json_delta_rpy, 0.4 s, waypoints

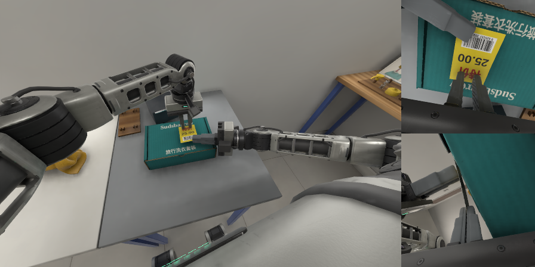R 392 -131 884, 48 87 -12, -23 0 -97, 0. L 467 -122 883, 0 0 -100, 18 98 0, 15. Base. Head -23 50. Camera 111 -29 1274, 59 -25 -77, -38 -92 0

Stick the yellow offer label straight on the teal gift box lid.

{"right": {"position": {"x": 0.3, "y": -0.2, "z": 3.6}, "grip": 0.14}, "left": {"position": {"x": 0.3, "y": 0.5, "z": -11.4}, "rotation": {"roll": -0.1, "pitch": -0.1, "yaw": 0.0}}}
